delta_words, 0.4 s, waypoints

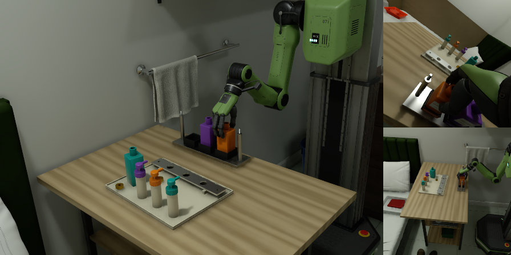R 96 636 1424, 1 100 0, -69 0 -72, 43, tips 15 18 124, 23 76 125, 6 76 124, -10 43 55. Base. Camera 1505, -2 40 92, 100 5 0

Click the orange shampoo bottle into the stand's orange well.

R down 4 away 1 tipaway 1 tipright 1 close 15t505542485i498477495m500479494r500499500 B500500500
